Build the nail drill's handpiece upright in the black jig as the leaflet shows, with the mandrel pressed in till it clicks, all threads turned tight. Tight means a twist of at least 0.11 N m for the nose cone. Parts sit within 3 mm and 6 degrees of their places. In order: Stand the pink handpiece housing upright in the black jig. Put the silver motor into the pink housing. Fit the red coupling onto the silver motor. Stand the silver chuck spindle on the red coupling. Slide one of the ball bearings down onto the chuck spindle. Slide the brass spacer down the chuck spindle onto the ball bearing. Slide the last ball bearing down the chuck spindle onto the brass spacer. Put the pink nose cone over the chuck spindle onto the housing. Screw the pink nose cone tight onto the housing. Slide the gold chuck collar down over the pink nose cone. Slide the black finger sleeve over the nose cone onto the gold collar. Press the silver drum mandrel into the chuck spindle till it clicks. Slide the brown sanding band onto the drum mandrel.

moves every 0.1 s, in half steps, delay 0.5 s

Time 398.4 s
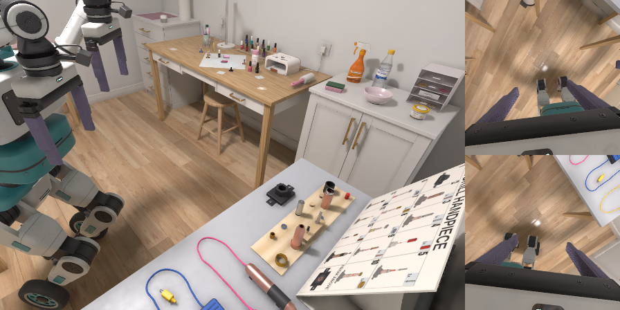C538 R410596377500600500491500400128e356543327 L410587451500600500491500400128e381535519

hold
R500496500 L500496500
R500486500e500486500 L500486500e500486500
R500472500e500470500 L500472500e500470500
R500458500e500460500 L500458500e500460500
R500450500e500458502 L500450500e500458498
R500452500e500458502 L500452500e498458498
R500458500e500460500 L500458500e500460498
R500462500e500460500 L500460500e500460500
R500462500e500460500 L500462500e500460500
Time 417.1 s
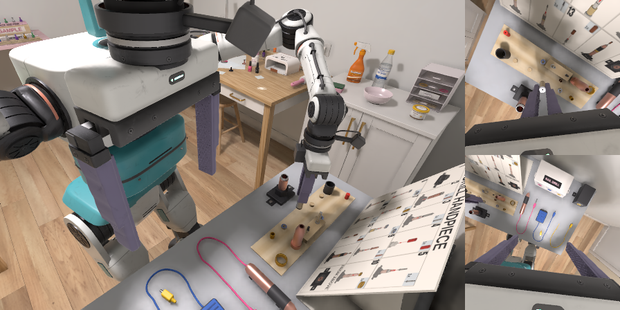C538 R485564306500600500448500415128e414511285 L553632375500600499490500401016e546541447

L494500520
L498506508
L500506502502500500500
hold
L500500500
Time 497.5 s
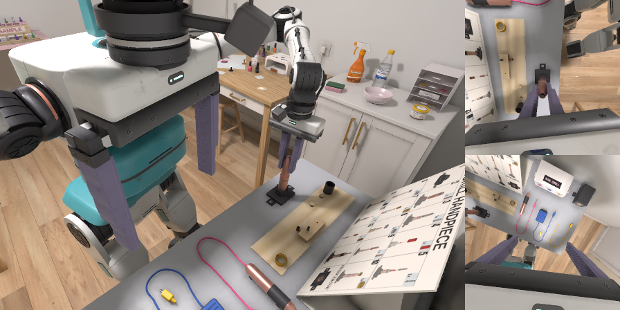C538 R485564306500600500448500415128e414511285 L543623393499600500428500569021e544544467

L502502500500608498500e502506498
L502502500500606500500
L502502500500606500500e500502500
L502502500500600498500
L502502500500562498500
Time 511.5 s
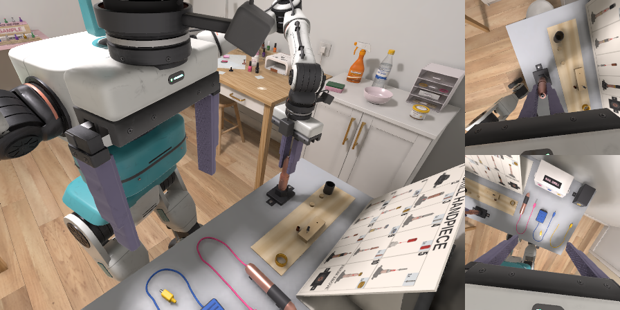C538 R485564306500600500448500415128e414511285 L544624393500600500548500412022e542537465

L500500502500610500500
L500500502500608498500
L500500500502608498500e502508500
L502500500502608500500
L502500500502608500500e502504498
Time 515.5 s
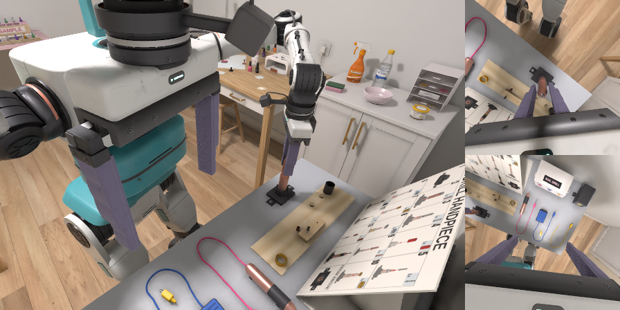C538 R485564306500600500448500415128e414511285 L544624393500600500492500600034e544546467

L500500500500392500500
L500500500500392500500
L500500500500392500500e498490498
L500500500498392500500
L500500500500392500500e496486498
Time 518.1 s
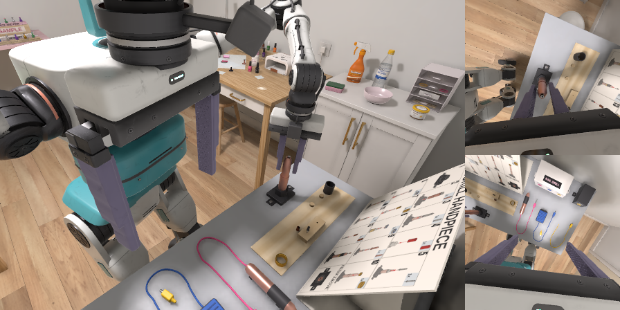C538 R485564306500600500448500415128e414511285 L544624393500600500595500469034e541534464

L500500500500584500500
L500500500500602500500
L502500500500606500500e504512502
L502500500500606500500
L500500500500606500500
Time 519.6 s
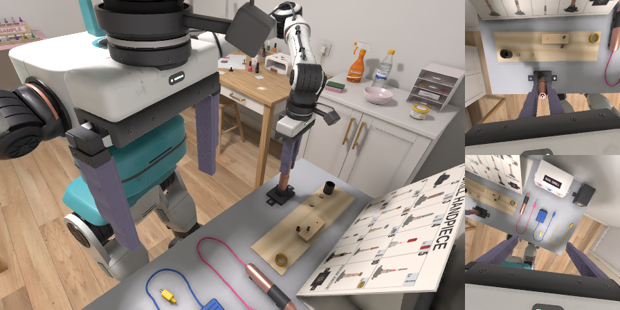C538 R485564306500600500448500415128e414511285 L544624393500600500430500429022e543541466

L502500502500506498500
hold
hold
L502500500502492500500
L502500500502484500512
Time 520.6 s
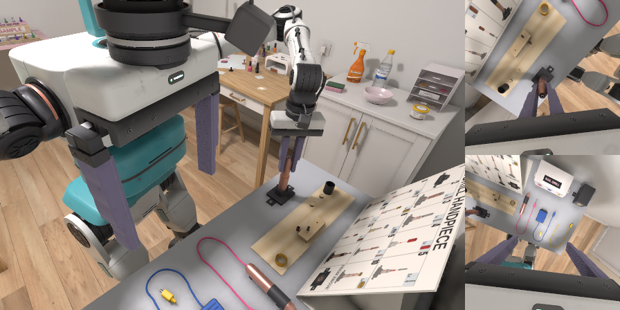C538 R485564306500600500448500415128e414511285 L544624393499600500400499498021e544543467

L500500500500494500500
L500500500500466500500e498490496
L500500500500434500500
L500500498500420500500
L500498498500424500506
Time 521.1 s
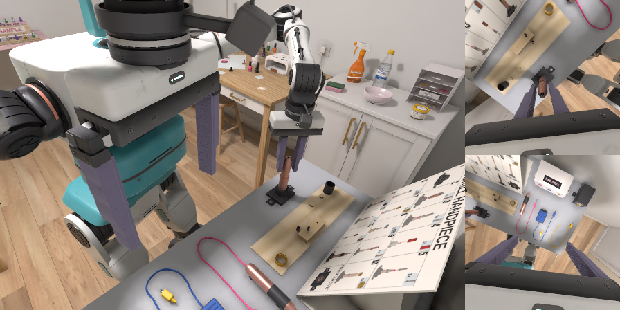C538 R485564306500600500448500415128e414511285 L544624393500600500400500492033e543543467

L500476500500450502500
L500450500500480500500e492476506
L500424498500492500500e488466504
L498404492500492500500e486460498
L496398484500490500500e486458488
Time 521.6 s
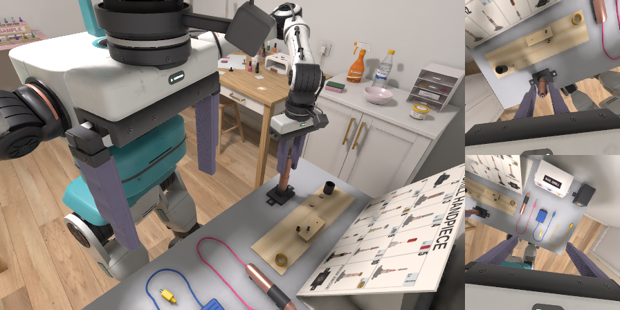C538 R485564306500600500448500415128e414511285 L544624393500600500412500452033e543541466

L496402474500486500500e488456474
L493420452500484502500e493458450
L489446428500482502500e495462428
L487492416500484500500
L489534412500486500500
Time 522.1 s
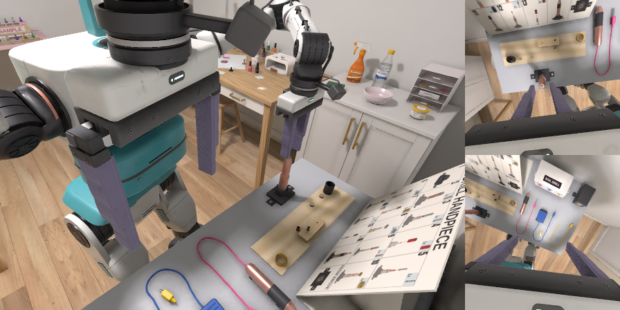C538 R485564306500600500448500415128e414511285 L544605391500600500428500430039e541535467

L489562418500488500500
L489574424498490500500
L491580426498492500500e503526426
L491582428498494498500
L491580430498492498500
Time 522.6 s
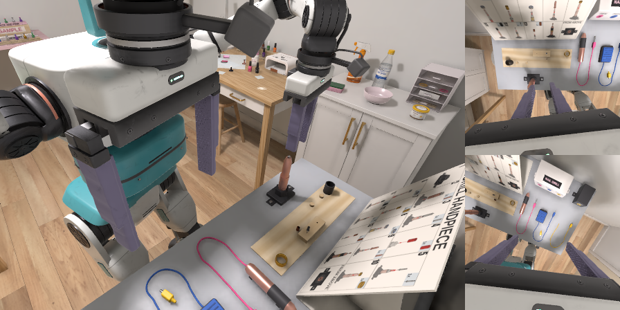C538 R485564306500600500448500415128e414511285 L541592374500600500440500420039e539525452

L491580430498492500500
L493584434498492500500
L493586440498492500500e489548434
L495586456498492498500e489544448
L496580472498494498500e493542462
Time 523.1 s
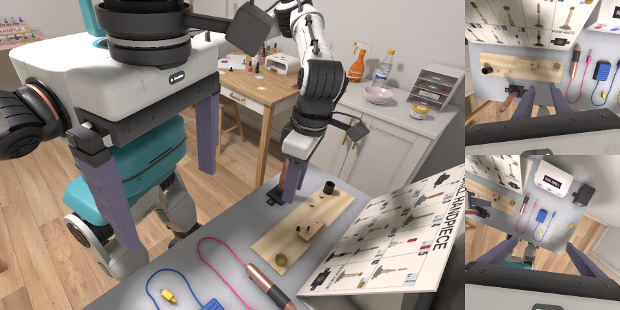C538 R485564306500600500448500415128e414511285 L538612353500600501447501415039e540531429

L500560486498496500500
L500538496
L500520500
L500510500
hold
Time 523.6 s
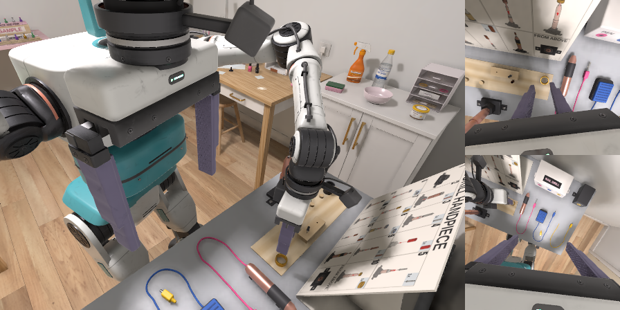C538 R485564306500600500448500415128e414511285 L536635338500600501454501411039e538544410

hold
hold
hold
hold
L500512500
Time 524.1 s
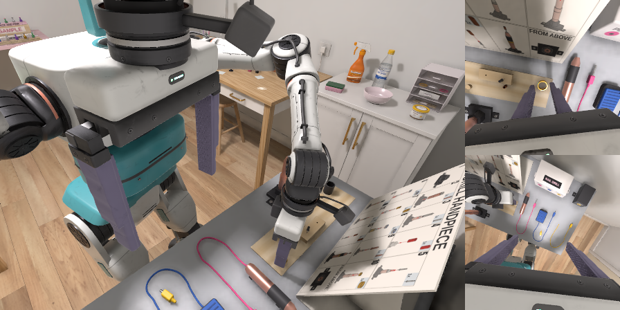C538 R485564306500600500448500415128e414511285 L536643337500600500455500411039e537550407

L500524500
L500526500
L500522500
L500516500
L502508500
L500504500
L500502500500498500500
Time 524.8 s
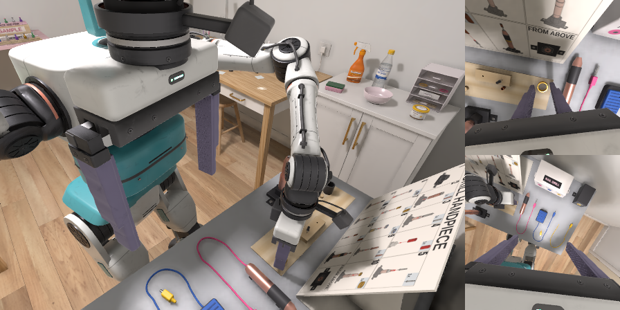C538 R485564306500600500448500415128e414511285 L536646337500600500455500411039e538551407

hold
L500500500500500500460
hold
hold
hold
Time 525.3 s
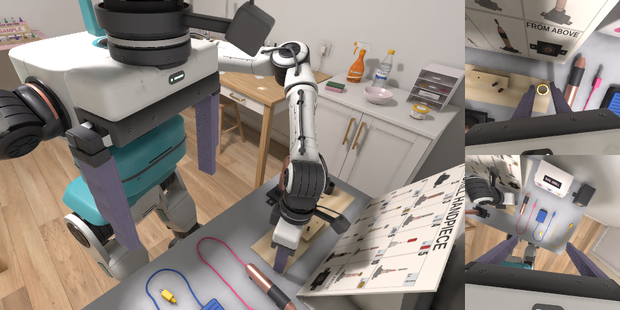C538 R485564306500600500448500415128e414511285 L536649337500600500455500410039e538554407

hold
hold
hold
hold
L500476504500498500500
L502454512500494500500
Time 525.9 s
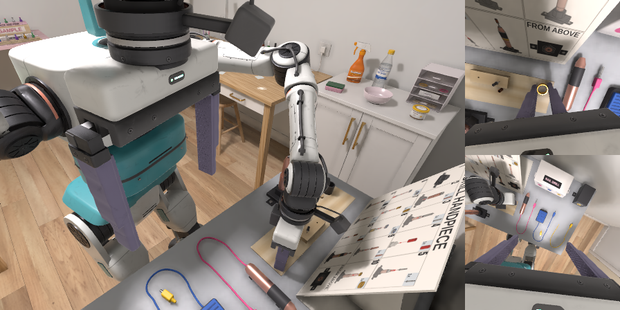C538 R485564306500600500448500415128e414511285 L536649337500600500456500410028e538554406

L509438536500490500500e511450538
L515434562500488500500
L517434578502488500500
L519438584502488500500
L519440584502486502500
L519442584502486502500e505462588
L519442586502488500500e497462588
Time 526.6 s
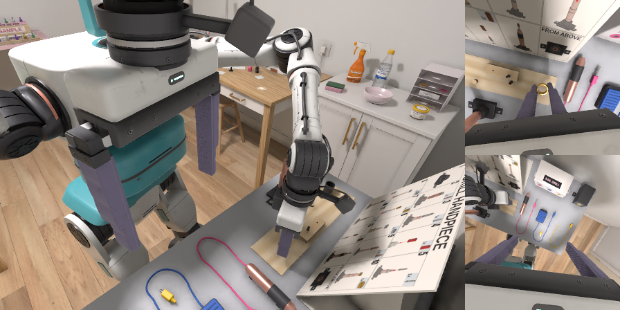C538 R485564306500600500448500415128e414511285 L537641340500600499460500409027e539547411

L519440586502488500500e493468588
L521440586502486500500
L519442584502486502500
L517452578502486502500
L517466570502488500500
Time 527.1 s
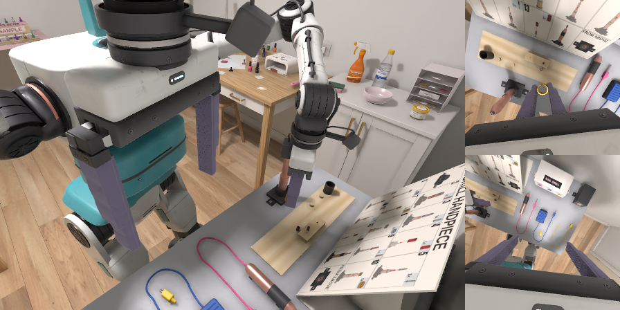C538 R485564306500600500448500415128e414511285 L542622365500600499472499404027e543535435

L511490546502490500500
L506510522502494500500e496500516
L502516508
L502510500500498500500
hold
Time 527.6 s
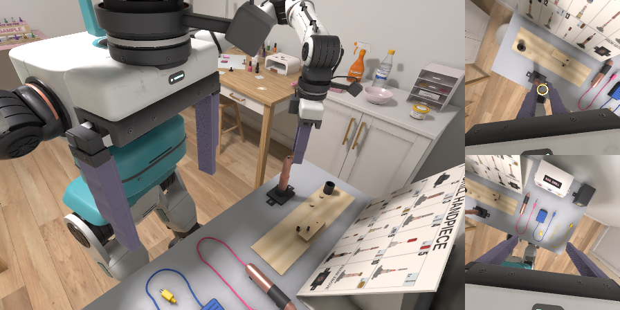C538 R485564306500600500448500415128e414511285 L547608386500600499484499401027e540529460

L500502500
hold
hold
hold
hold
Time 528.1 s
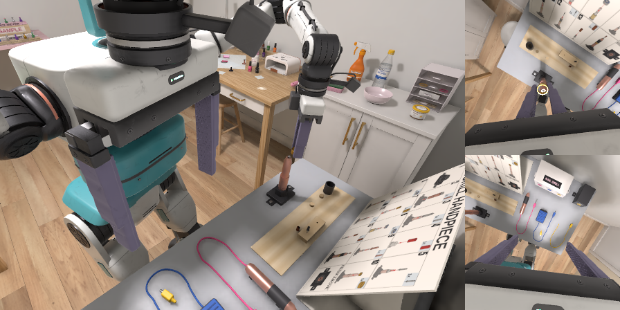C538 R485564306500600500448500415128e414511285 L548608392500600500489500401027e539530466

hold
L482504502
L466510503
L474518502
L490524500
L498528500
L500524500
L500514500
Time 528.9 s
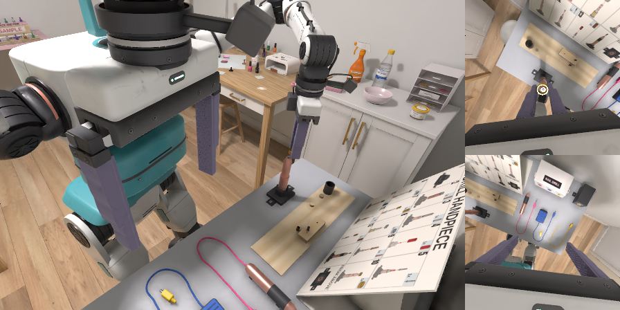C538 R485564306500600500448500415128e414511285 L546609393500600500489500401027e539530466

hold
L500506502
hold
hold
L500502500
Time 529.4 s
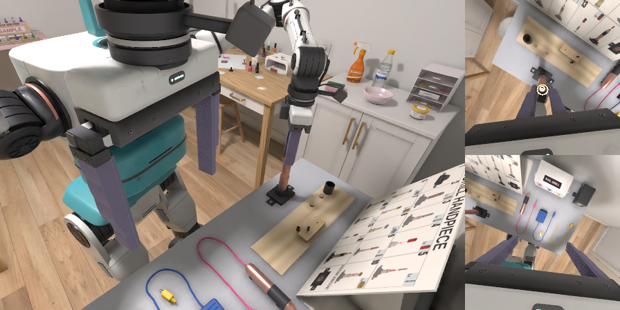C538 R485564306500600500448500415128e414511285 L543615393500600500489500401027e540532466

L500498500
L502496500
L504496500
L504500500
L502504500
L500506500
L498506500
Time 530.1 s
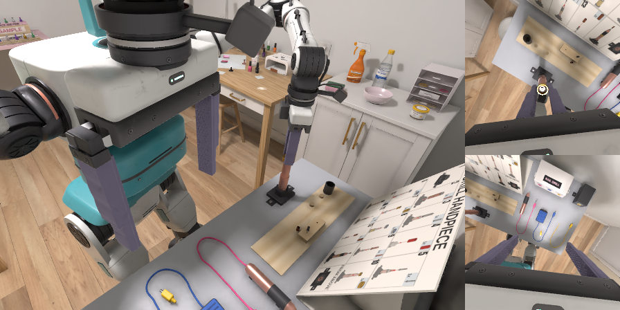C538 R485564306500600500448500415128e414511285 L543615393500600500489500401027e540532466

hold
hold
hold
L502500500
L502500500502500500500
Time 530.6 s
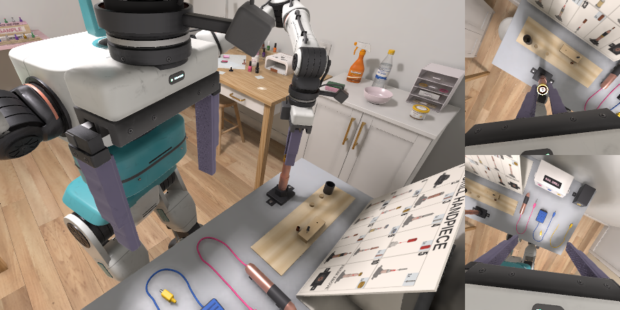C538 R485564306500600500448500415128e414511285 L544615393500600500489500401027e540533466

hold
hold
L500500500498500500500
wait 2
L500504500
L500508500
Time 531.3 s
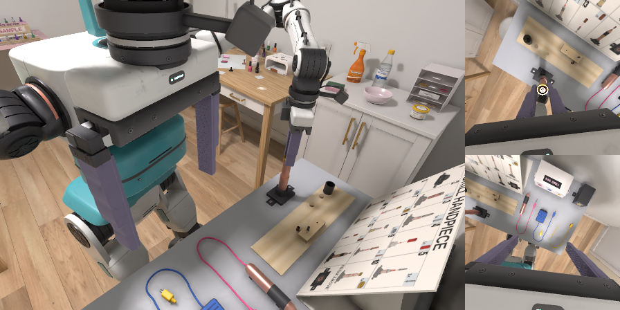C538 R485564306500600500448500415128e414511285 L544616393500600501489501401027e540533466

hold
hold
L500506500
hold
L500504500
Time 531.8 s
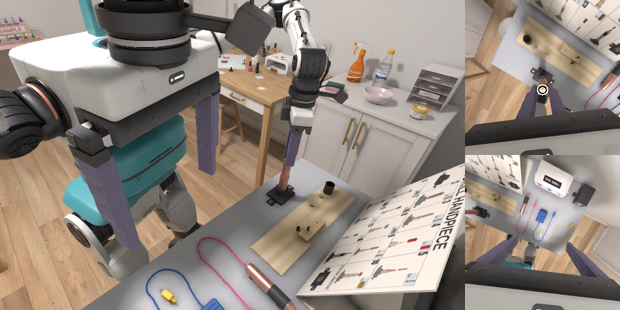C538 R485564306500600500448500415128e414511285 L544616393500600500489500401027e540533466

L500500500e498494500
L500496500e496492502
hold
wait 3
L500504500
L498508500
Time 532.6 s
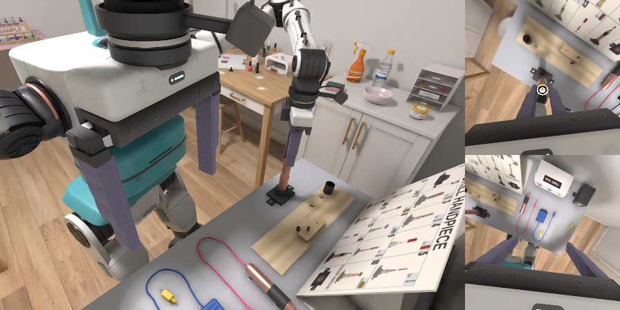C538 R485564306500600500448500415128e414511285 L544616393500600500489500401027e540532466

hold
L500502500
hold
hold
L500506500500506500500
L500512500500512500500
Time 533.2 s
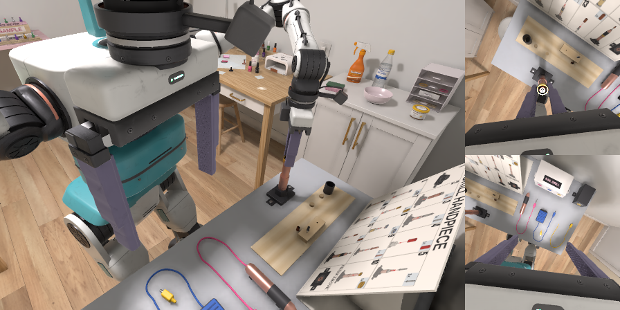C538 R485564306500600500448500415128e414511285 L544617393500600500489500401027e540532466

L500514500500514500500
L500514500500514500500
L500516500500514500500
L500516500500516500500
L500514500500516498500
L500514500500514500500
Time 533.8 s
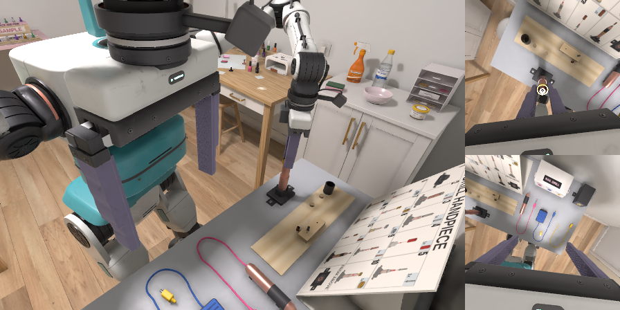C538 R485564306500600500448500415128e414511285 L544618393500600500486500401027e540533466

L500516500500514500500
L502516500500514500500
L500520500500516500500
L500522500500516500500
L500514500500514500500
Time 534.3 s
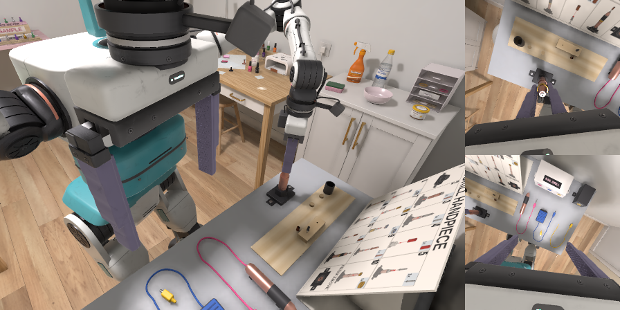C538 R485564306500600500448500415128e414511285 L544622393500600500471500404027e541535465

L498512500500514500500e502500496
L500518500500514500500e502500496
L502520500500510500500
L500514500
L500502502500502500500
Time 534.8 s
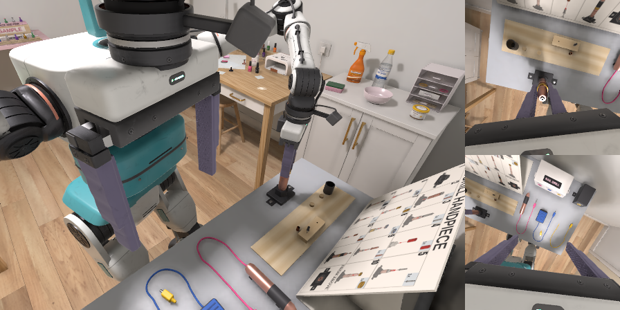C538 R485564306500600500448500415128e414511285 L544627393500600500457500410027e542538465

hold
hold
L500502500500500500512
hold
hold
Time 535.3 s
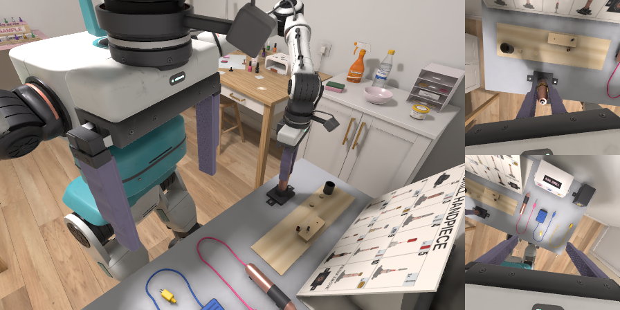C538 R485564306500600500448500415128e414511285 L544629392500600500449500414027e543538464

hold
L500500500
hold
L500494500
L500478500500498500500
L500456500500496500500
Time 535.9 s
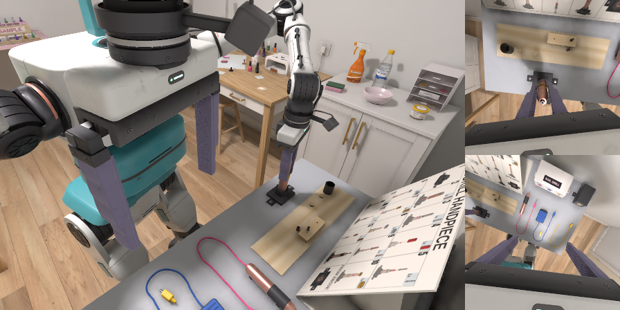C538 R485564306500600500448500415128e414511285 L544629393500600499448500415029e543538464

L504430500500494500500
L508410502502492500500
L516404502502490500500e482464508
L526412502500488500500e484468504
L550446507500486500500e492486502
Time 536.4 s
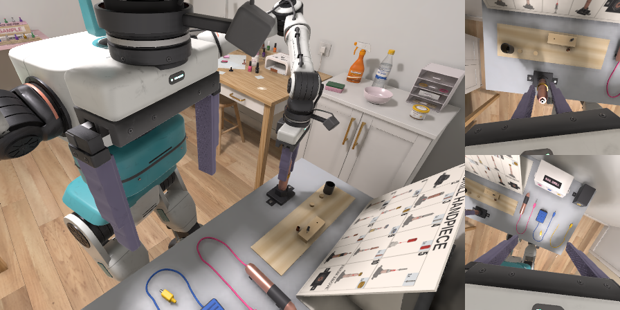C538 R485564306500600500448500415128e414511285 L544628393500600500448500414039e543538465

L572488509500486502500e504504496
L576532509502488502500
L570564507500492500500
L564578507500494498500
L562580509500492498500
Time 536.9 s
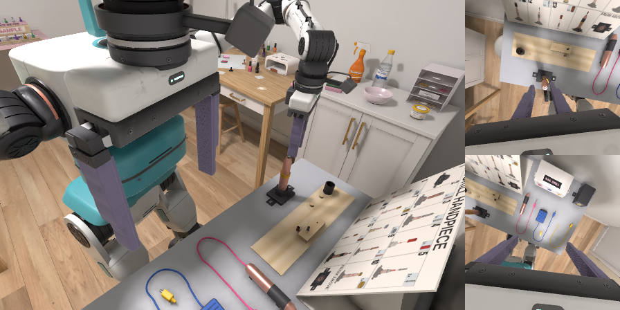C538 R485564306500600500448500415128e414511285 L547605393500600500456500410039e539530467

L560582507500492498500e514532482
L558580507500494498500e514530478
L550570505500494498500
L540562505500494498500
L526544502
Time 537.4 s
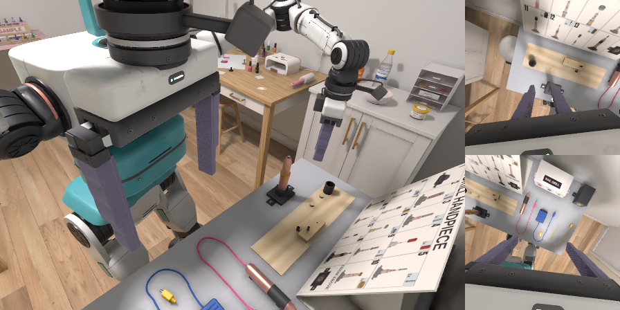C538 R485564306500600500448500415128e414511285 L565611395499600500465499406039e542536465

L512526500
L504514500
L500508500
L500504500
hold
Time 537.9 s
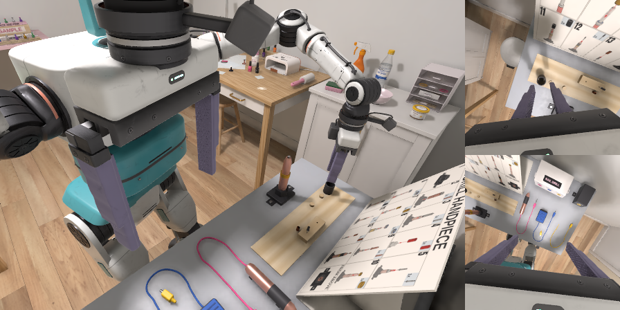C538 R485564306500600500448500415128e414511285 L581634397499600501471500404039e546545459

hold
hold
hold
L498514500
L496528498
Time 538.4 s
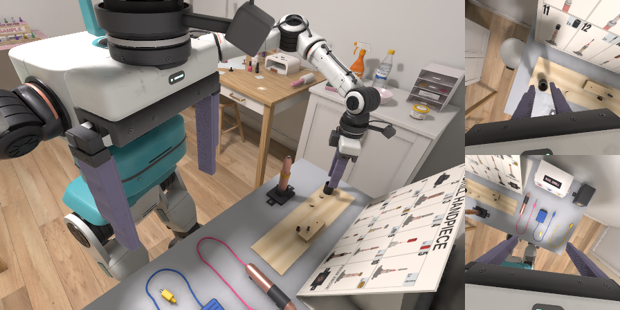C538 R485564306500600500448500415128e414511285 L582638397500600500472500404039e546547458

L496534498
L500530500
L500522502
L500512500
hold
L500502500
L500500500500498500460
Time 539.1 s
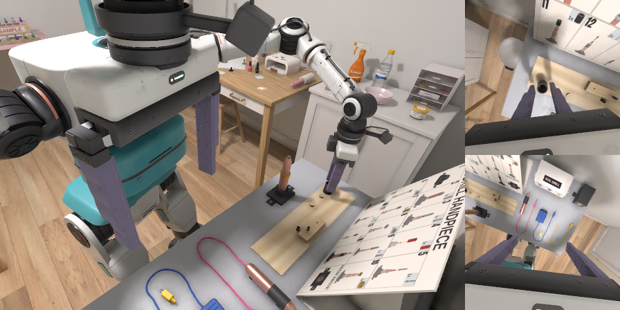C538 R485564306500600500448500415128e414511285 L582643397500600500471501404039e547550458

Le500496496
L500500500
hold
hold
hold
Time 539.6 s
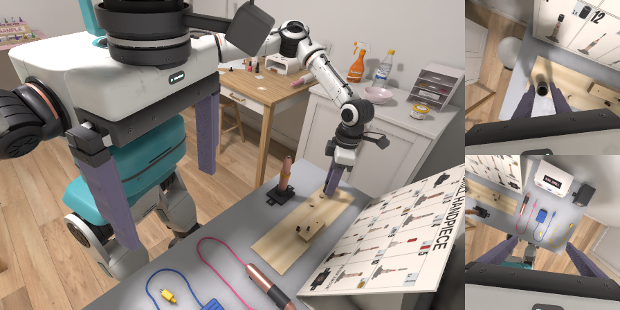C538 R485564306500600500448500415128e414511285 L582646397500600500471500404039e547551457

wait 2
L500474500
L496446500500496500500
L480422498500494500500e490460516
L464408495500492500500e486452520
L446408493500490500500e484452522
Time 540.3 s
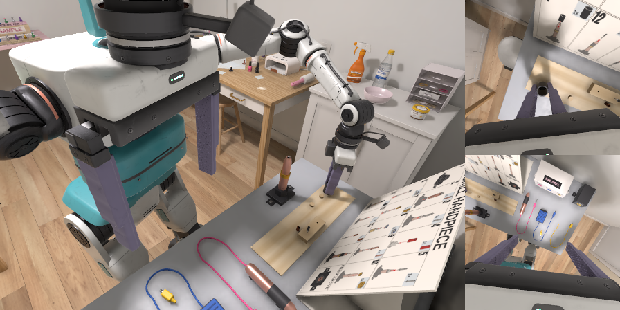C538 R485564306500600500448500415128e414511285 L582646397500600500472500404027e547551457

L430418491500490502500e482456522
L420424489500492502500
L418430489500492502500
L420436489500490502500
L426444489500492502500
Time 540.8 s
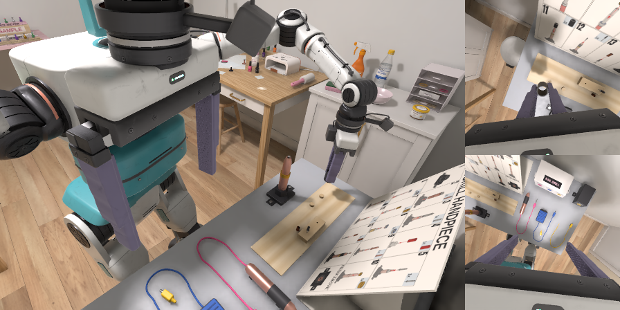C538 R485564306500600500448500415128e414511285 L578631396501600500476500403027e545543461

L444466491502494502500
L466486493
L484500498500498502500
L494504500
L498504500
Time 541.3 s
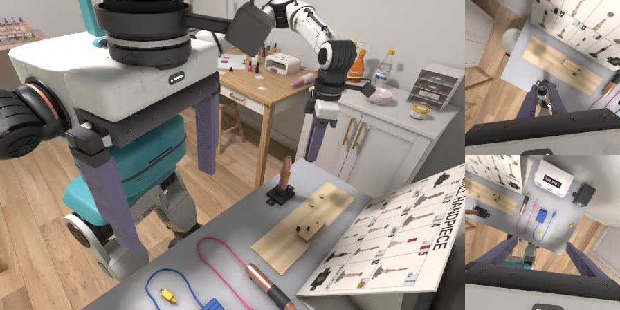C538 R485564306500600500448500415128e414511285 L559611394501600499484500401027e540532466

hold
hold
hold
hold
hold
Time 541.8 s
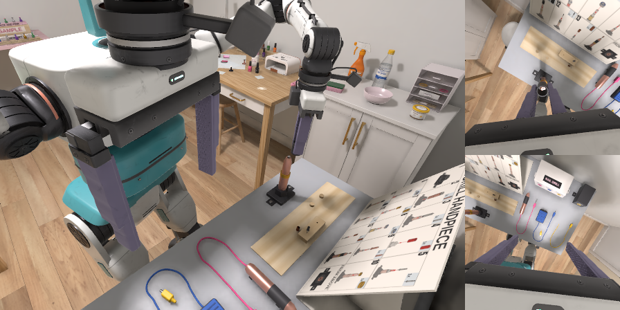C538 R485564306500600500448500415128e414511285 L548605392500600500489500401027e539530466

hold
L484506502e496492502
L470512504
L478518502
L494524500
L500526500
L500524500
L500514500
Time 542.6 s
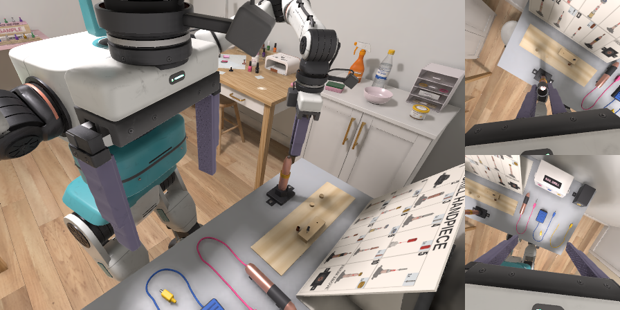C538 R485564306500600500448500415128e414511285 L547606392500600500489500401027e538529466

L500506500
hold
hold
hold
hold
